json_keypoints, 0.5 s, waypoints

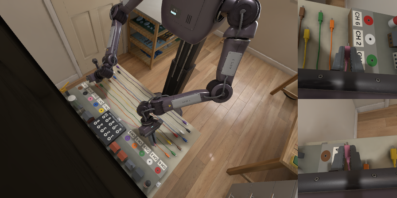R 514 -355 882, 31 -69 -66, -95 -15 -29, 11. L 507 261 881, 21 65 -73, 97 -7 22, 11. Base. Camera 738 342 1661, -45 -32 -84, -70 71 10
{"right": {"points": [477.6, -272.1, 960.8, 528.8, -352.3, 886.1, 499.6, -356.8, 877.2]}, "left": {"points": [481.9, 182.5, 968.4, 521.8, 259.7, 884.3, 491.7, 261.8, 877.7]}, "base": [0.0, 0.0, 0.000]}

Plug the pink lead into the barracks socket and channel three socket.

{"right": {"points": [458.0, -257.7, 1051.9, 540.7, -305.7, 978.6, 525.9, -305.0, 964.4]}, "left": {"points": [490.1, 109.3, 1063.8, 560.9, 154.5, 977.6, 545.5, 150.9, 965.4]}, "base": [-0.2, 0.0, 0.000]}
